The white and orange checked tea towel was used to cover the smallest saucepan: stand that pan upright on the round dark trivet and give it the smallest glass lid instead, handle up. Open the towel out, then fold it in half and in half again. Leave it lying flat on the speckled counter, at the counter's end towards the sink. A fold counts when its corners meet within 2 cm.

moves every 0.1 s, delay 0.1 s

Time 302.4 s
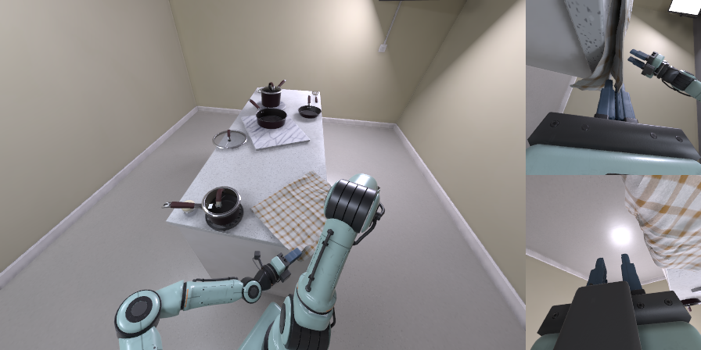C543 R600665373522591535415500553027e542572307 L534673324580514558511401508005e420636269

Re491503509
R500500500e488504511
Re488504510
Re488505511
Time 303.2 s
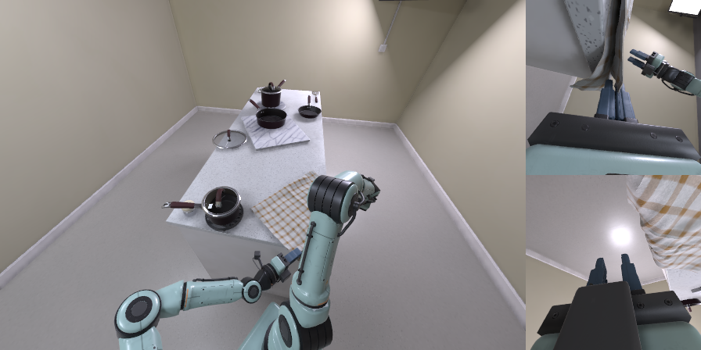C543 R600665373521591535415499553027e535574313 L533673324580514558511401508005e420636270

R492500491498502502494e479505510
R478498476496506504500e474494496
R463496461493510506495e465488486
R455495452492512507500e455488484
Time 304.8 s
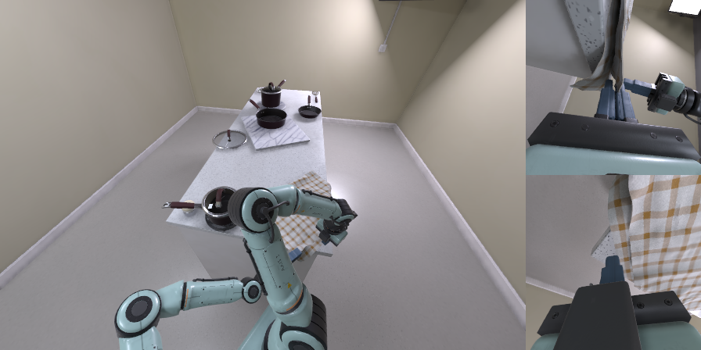C543 R560671332508599506440500580000e493577309 L533673324580514558511401508005e420636269

hold
hold
hold
hold
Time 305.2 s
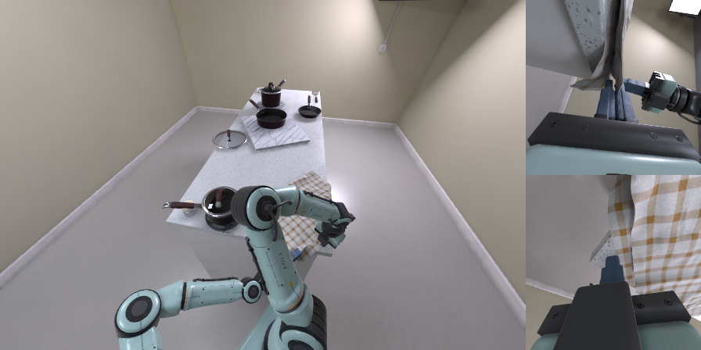C543 R560673332508599506440500580000e493577309 L533673324580514558511401508005e420636270

hold
R500505500
R500509501
R500514501
R500513501
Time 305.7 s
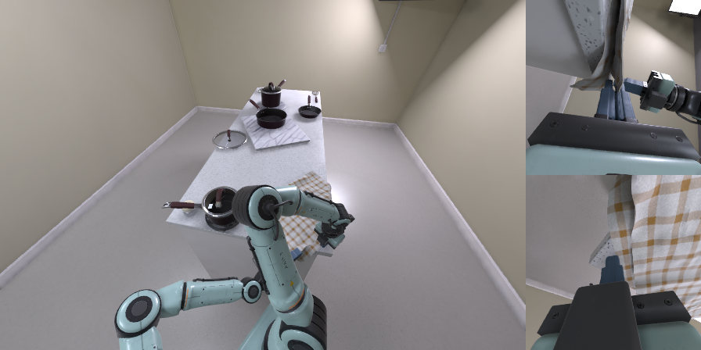C543 R561675332508599506440500580000e495577310 L534673324580514558511401508005e420636270

R499510500
hold
hold
hold
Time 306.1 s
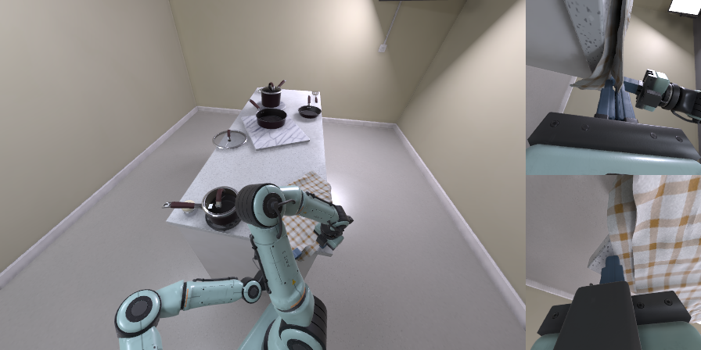C543 R560677332508599506440500580000e496577311 L534673324580514558511401508005e421636270

hold
hold
L503500498
L505500496
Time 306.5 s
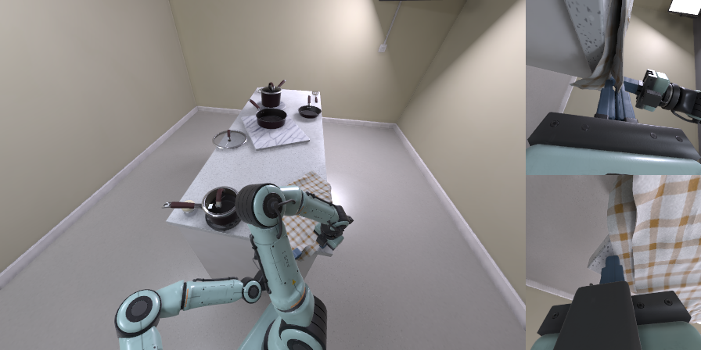C543 R560677332508599506440500580000e496577311 L534673324580514558511401508005e421636270

L509500494
L510500494
L511499493
L511499492
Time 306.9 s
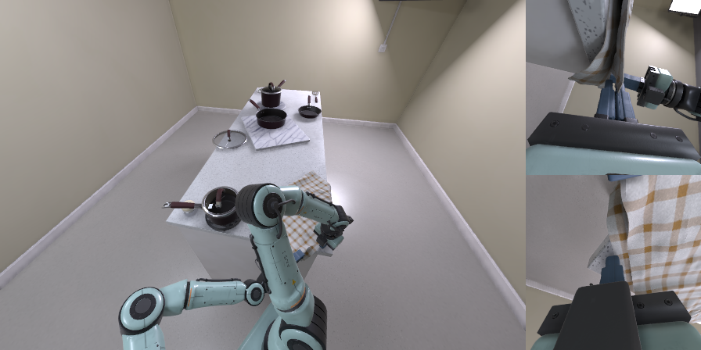C543 R560677332508599506440500580000e496577311 L537673322580514558511401508005e423634271

L510499493
L509500494
hold
hold
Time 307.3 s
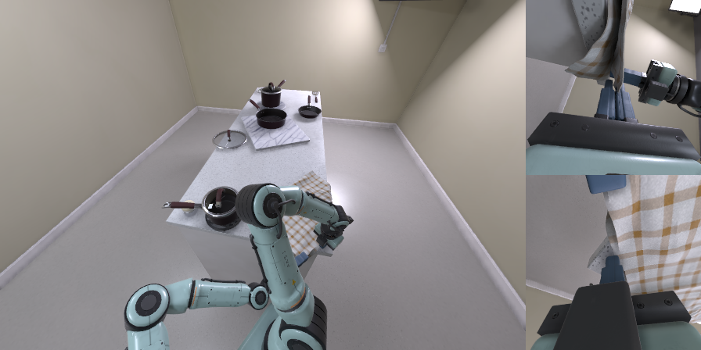C543 R560677332508599506440500580000e496577311 L540673319580514558511401508005e426633273

L501500500
hold
hold
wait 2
L499495502499500500500
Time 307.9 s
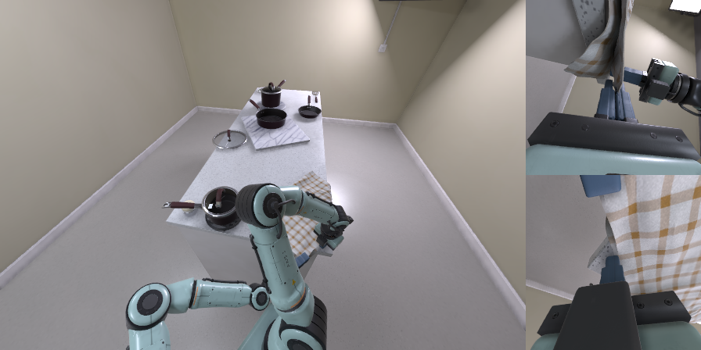C543 R560677332508599506440500580000e496577311 L540673319580514558511401508005e426633273

L498489505497500499500
L496478509494499497500
L495469513491498496500e495477493
L494463516488498495500e495472492
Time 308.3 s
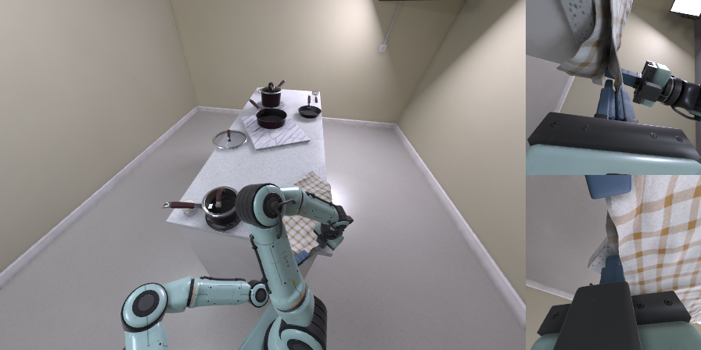C543 R560677332508599506440500580000e496577311 L539667322580515558508401514005e425628272

L493461518487497494500
L493460522486496493500
L492459525485495493500
L492459527484495493500
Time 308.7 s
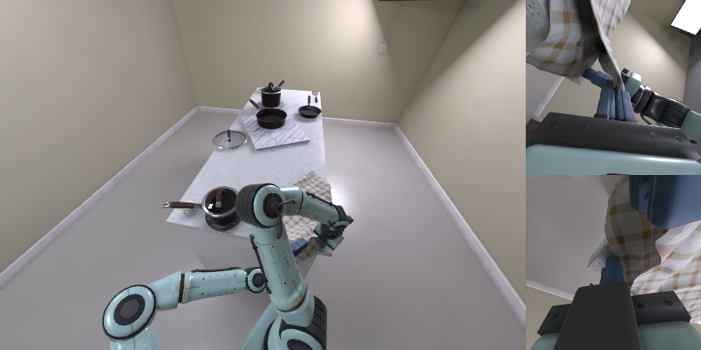C543 R560677332508599506440500580000e496577311 L537653329579519558500405530006e425617269

L492459528483495493500
L492460529483494493500
L491460531483493493500
L490462533483492492500
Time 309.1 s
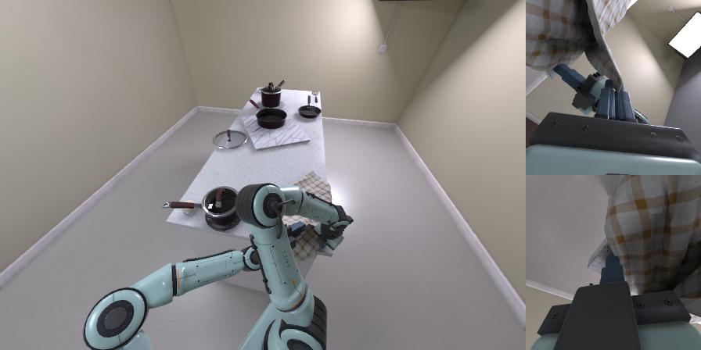C543 R560677332508599506440500580000e496577311 L534640338577524559490413548005e428604265

L488464534483491492500
L486466536483491492500
L485468536484490492500
L485470536484490492500
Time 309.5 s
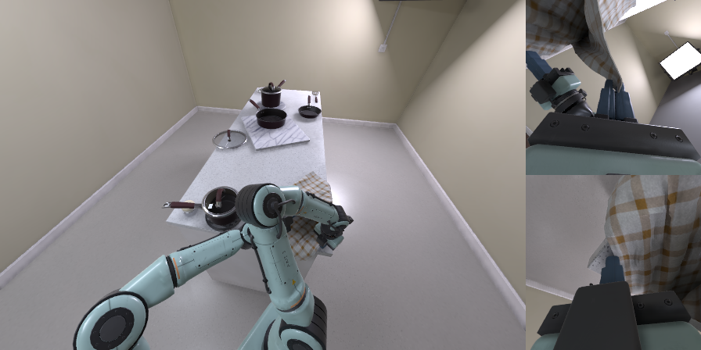C543 R560677332508599506440500580000e496577311 L529628350573529561477426563005e435594262

L486473533485490493500
L489478527488492494500
L492484518492495496500
L495491510496497498500
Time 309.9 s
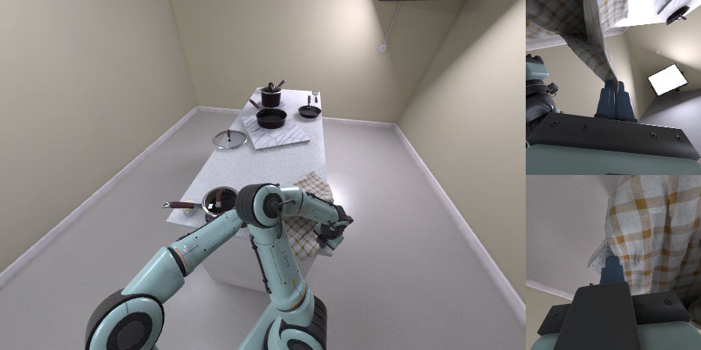C543 R560677332508599506440500580000e496577311 L526620359570533563466437570005e443588261

hold
hold
L500501501
hold
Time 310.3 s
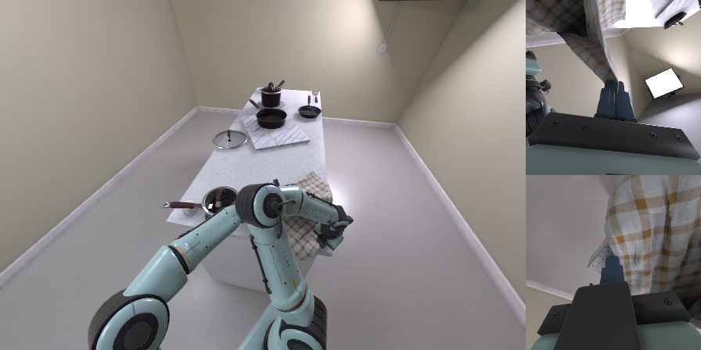C543 R560677332508599506440500580000e496577311 L525618361569534564464439571005e445587261

hold
hold
hold
hold
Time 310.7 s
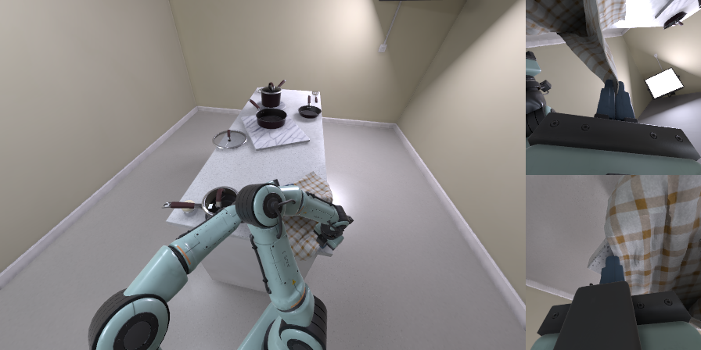C543 R560677332508599506440500580000e496577311 L525619361569534564464439571005e445587261

hold
hold
hold
hold
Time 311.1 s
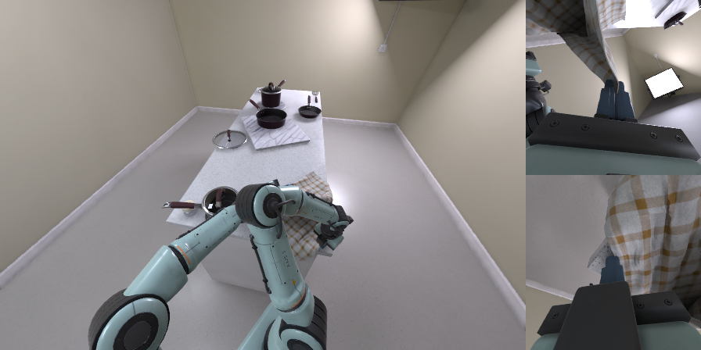C543 R560677332508599506440500580000e496577311 L525619361569534564464439571005e445587261

hold
Le497503501
hold
L500499501e494506503
L500493500500500499500
L500486500
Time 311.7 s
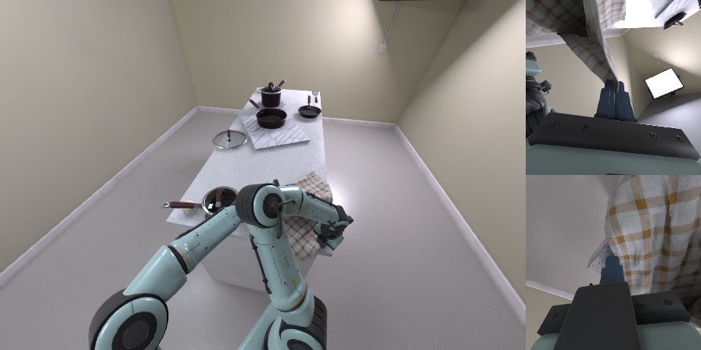C543 R560677332508599506440500580000e496577311 L525618361569534564464439571005e444588261

L499476499501500498500
L499472498502501498500
L501481494504502500500
L503495489506503502500
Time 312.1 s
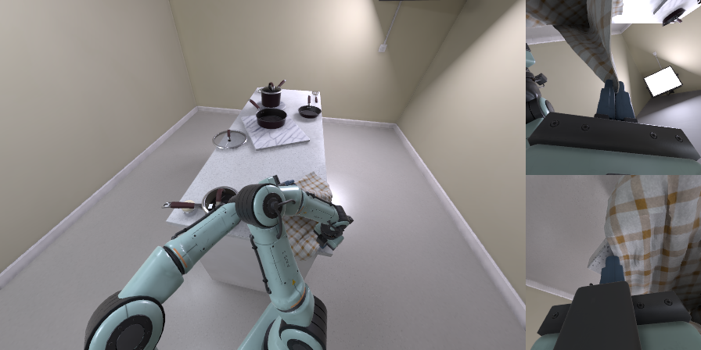C543 R560677332508599506440500580000e496577311 L524611360570532564463439570005e444586259

L507512483508504504500
L509524478510505505500
L511530475510507507500
L511532474511507507500
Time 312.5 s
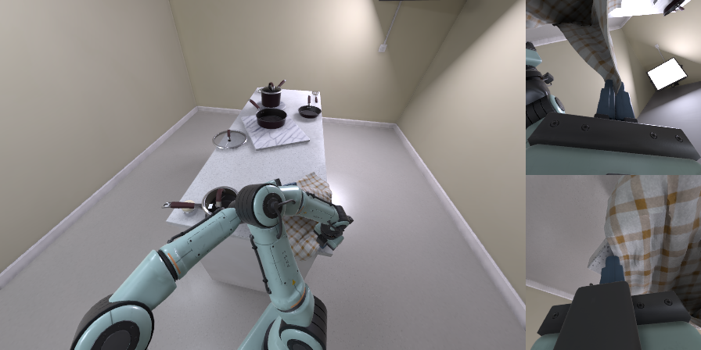C543 R560677332508599506440500580000e496577311 L526613356571529564468432566005e440587259

L511532474511507507500
L511533474511506507500
L511532475511506507500
L511532475512506506500
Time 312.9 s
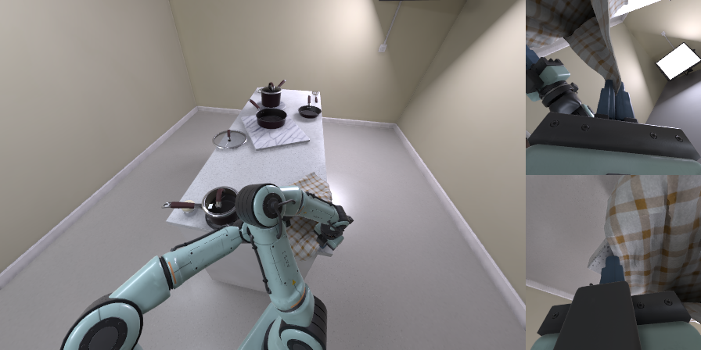C543 R560677332508599506440500580000e496577311 L530624347574527562479422559005e434592260

L511532475512505506500
L511532474512505506500
L511531474512505506500
L510530476511505506500
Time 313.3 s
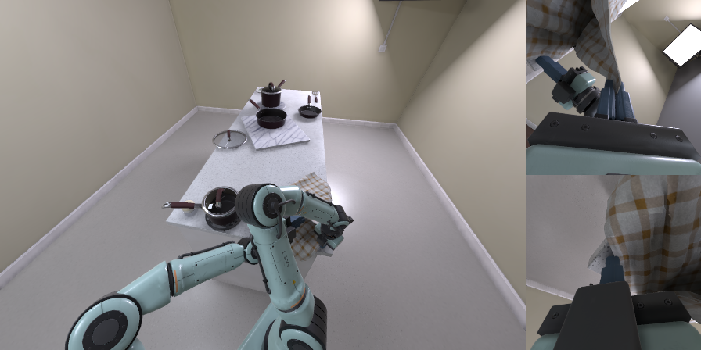C543 R560677332508599506440500580000e496577311 L534636337576523561490412546005e430598263

L508524481509504504500
L506517486507503503500
L504510492
hold
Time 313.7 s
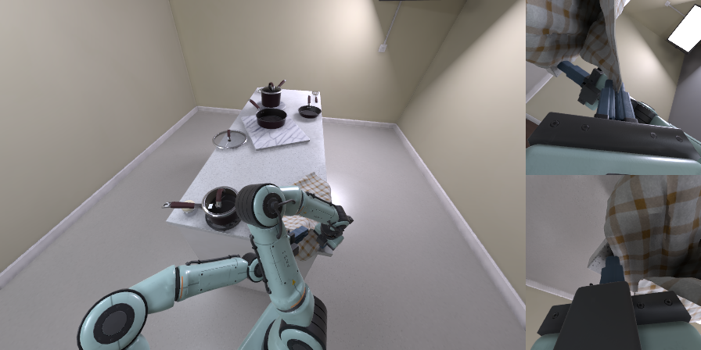C543 R560677332508599506440500580000e496577311 L536644330578521560496407537005e430601265

hold
hold
hold
hold
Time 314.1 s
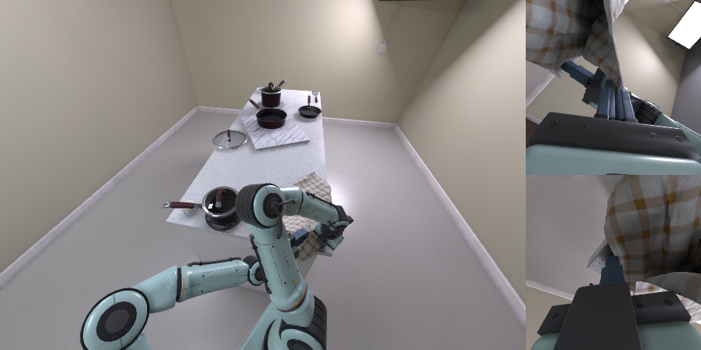C543 R560677332508599506440500580000e496577311 L537645330578520560496407537005e430601265

L500500501
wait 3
R502496500 L501504499502500501500
R504487501 L502509496504501502500e499507504
R507470503500499500500 L504517491508503504500e499514507
R507456506500496500500 L504524487511504505500
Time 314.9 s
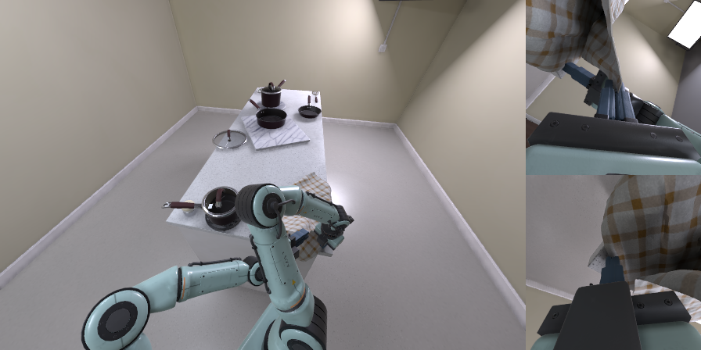C543 R561675332508599506440500580000e495577310 L537647329578520560498406534005e430603266

R502452512501490499500e488497486 L503527485512504505500
R496456519502484499500 L503528486510503504500
R489462525503480499500 L503526488508501503500
R486467527503478499500 L502524490506501503500
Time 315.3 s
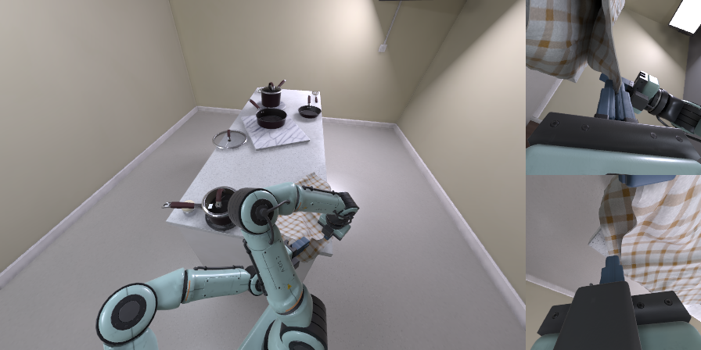C543 R561659337508599509431499572000e491576305 L538655325579517559504402522005e430609269

R484470527503477500500 L502523490506501503500
R484472527503477500510 L501521490505501503500
R482476526503477500506 L502520491505501502500
R479481524503477499500 L502517493504501502500
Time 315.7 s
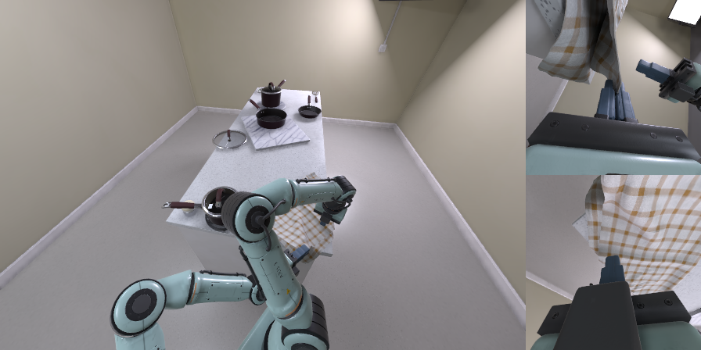C543 R556649346505599514414498551010e490574301 L539663321579515559508401515005e431614271

R473489521503477500507e499493485 L502514494504501501500
R469495519503477500509 L501510496
R465502517503477500500 L500507497502500500500
R463506516503477500506 L500505498
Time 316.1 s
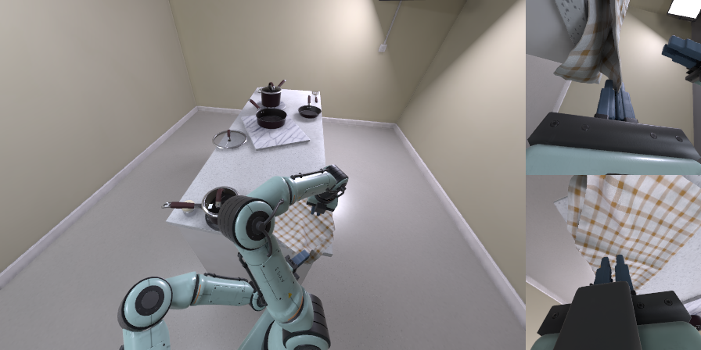C543 R547645353502598518403497526011e489572296 L539668319580514559509401511005e432617273

R461509515502477500500 L500504499501500500500
R460510514502477500505 L500504499501500500500
R460510514502477500500 L500504499e498508501
R460509515503477500505 L500504499501500500500e498508501
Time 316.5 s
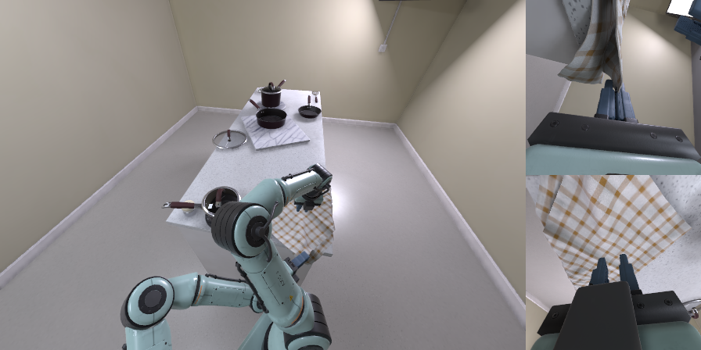C543 R534648358496598520400497499022e487571292 L539669319580513559509401510005e432619273

R461509515502477500500 L500504499501500500500
R461509515502477500505e506495495 L501503499502500500500
R461510514502476500500 L500504499
R461510514503477500506 L501504499
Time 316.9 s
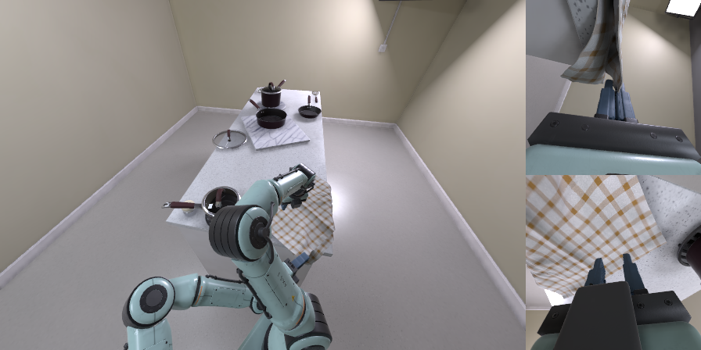C543 R520651364491597521404497471032e489570291 L539670318580512559509401508005e432621273

R461509514503477500500 L500504498501500500500
R462509514502478500500 L500503498
R468508512502481500500 L500503499501500500500
R476506509501486500500
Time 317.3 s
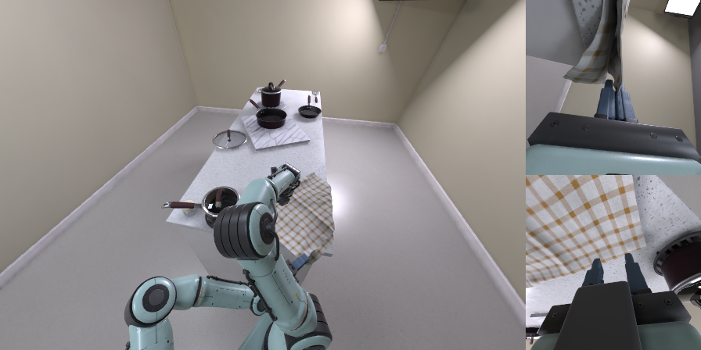C543 R507655368486597520415499447038e490570292 L539672318580511559509401507005e432622274

R486503505501492500500
R493501502501496500503
hold
R500500500
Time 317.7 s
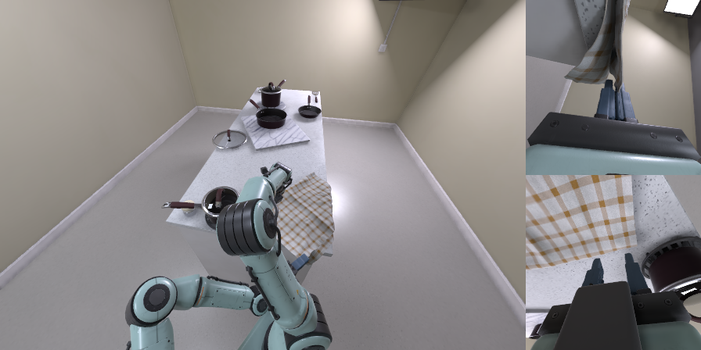C543 R502656370484597520421499438041e490570293 L539672318580511560509401507005e432622274

hold
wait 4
L500500499
hold
hold
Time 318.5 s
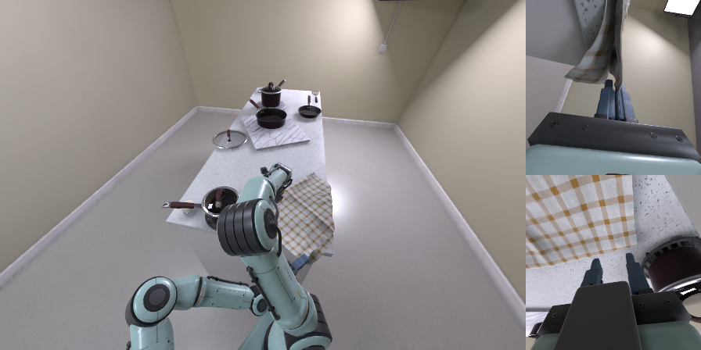C543 R502656370484597520421500438041e491569293 L539672318580511560509401507005e432622274

hold
hold
R500501499500497500500
R499502499500493500500
R499504498500487500500
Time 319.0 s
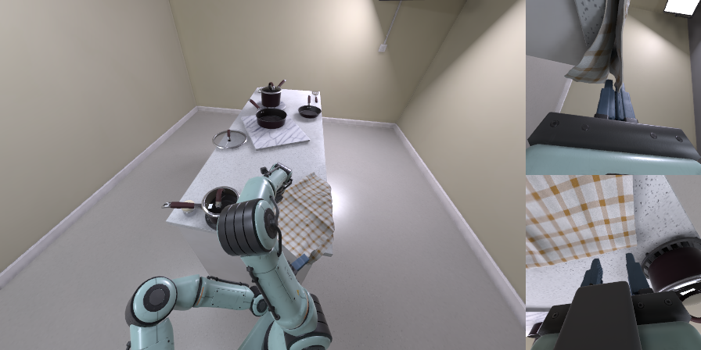C543 R502656370483597520423500436041e491569293 L539672318580511560509401507005e432622274

R499505497500482499500
R499506496500478499500
R498506496500477499500
R498506496500477499500
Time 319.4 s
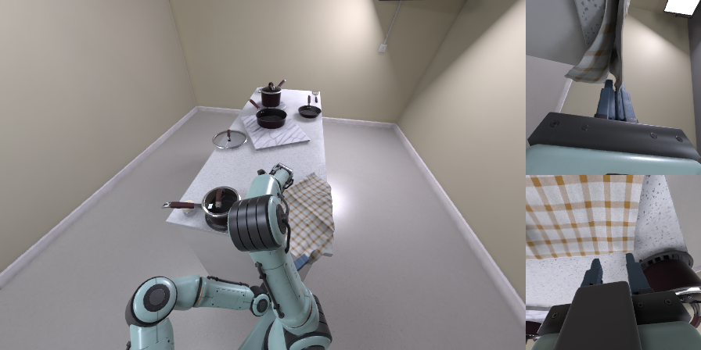C543 R502658369480597515440500420041e497568295 L539672318580511560509401507005e432622274

R498506496500477499500
R498506496500478499500
R499506496500477499500
R499505496500478500500
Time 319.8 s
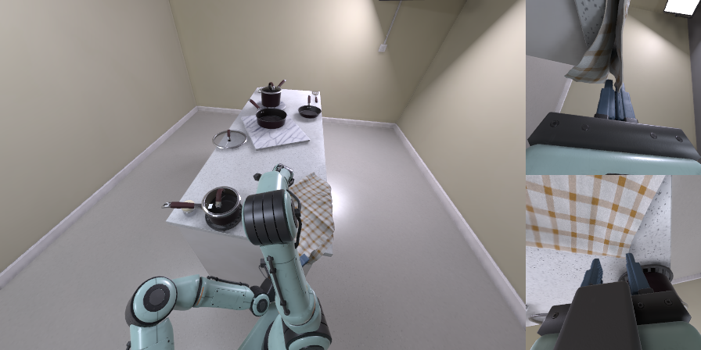C543 R501660368478597510463501407041e502567297 L539672318580511560509401507005e432622274

R499505496500477499497
R498506496500478499500
R498506496500477499500
R498506496500478499500
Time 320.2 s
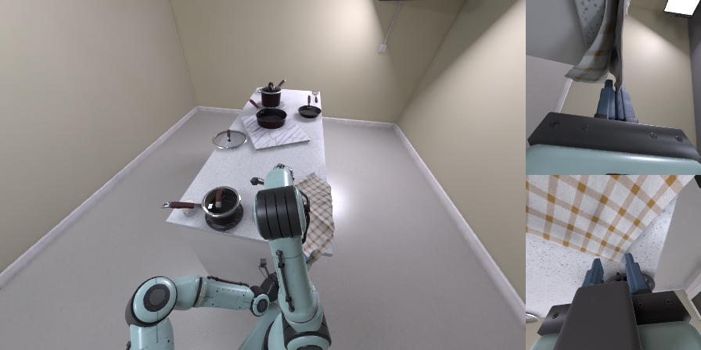C543 R501662366477597504486501401038e505567299 L539672318580511560509401507005e432622274

R499506496500477499500
R498506496500477499500
R498506496500477500500
R498506496500478499500
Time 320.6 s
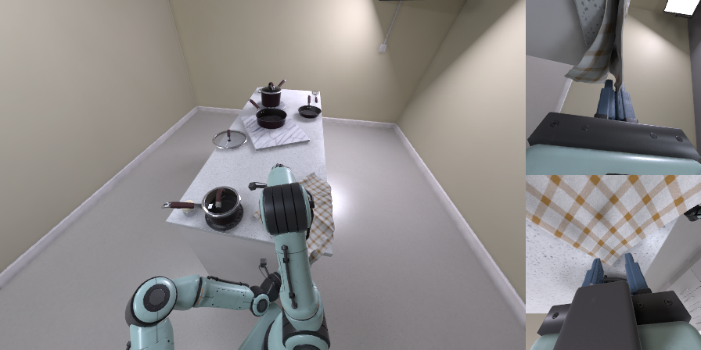C543 R500664365478597498513501401038e508568302 L539672318580511560509401507005e432622274

R499506496500478499500
R499506496500478499500
R498506496500477499500
R498506496500477499500
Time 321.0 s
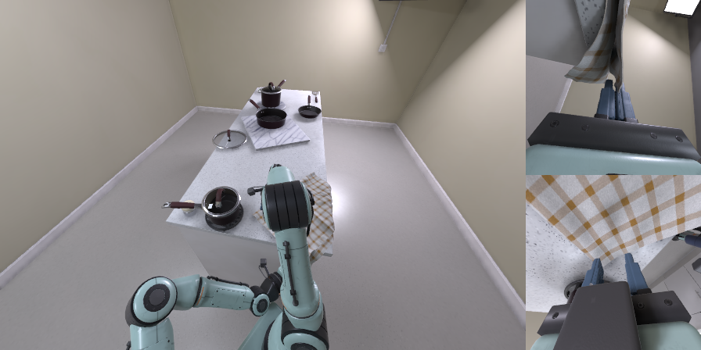C543 R500666363480598492542501409038e509569305 L539672318580511560509401507005e432622274

R498506496500478499500
R499509496500480500500
R499513497500484500500
R500518498500489500500
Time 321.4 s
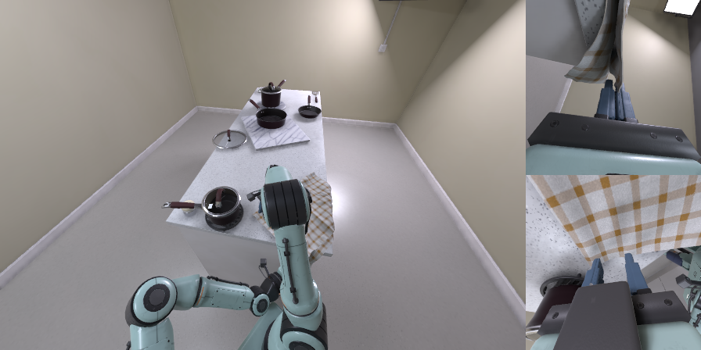C543 R499669362483598487563500422038e508570307 L539672318580511560509401507005e432622274

R499520499
R499520500
R500517500
R501511500
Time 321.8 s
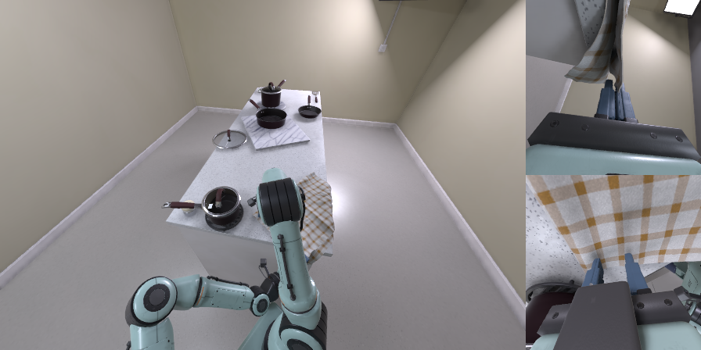C543 R499676362484598486566500425038e506573310 L539672318580511560509401507005e432622274

hold
hold
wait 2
R499502502 L499500502
R498502505 L497500505
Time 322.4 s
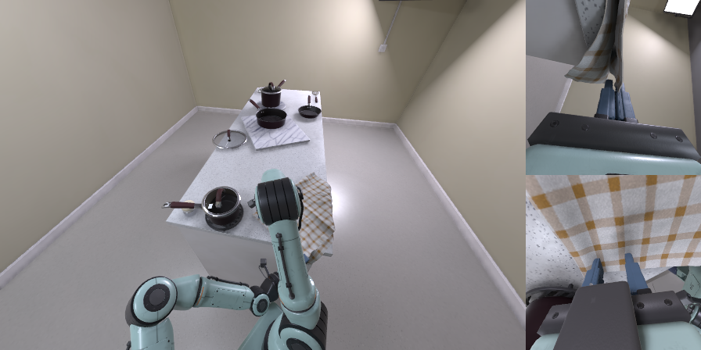C543 R499676362484598486566500425038e505574311 L539672318580511559509401507005e432622274

R497502509 L495500508
R496502511 L494500511
R496501511 L495500511
R497501510 L496500509
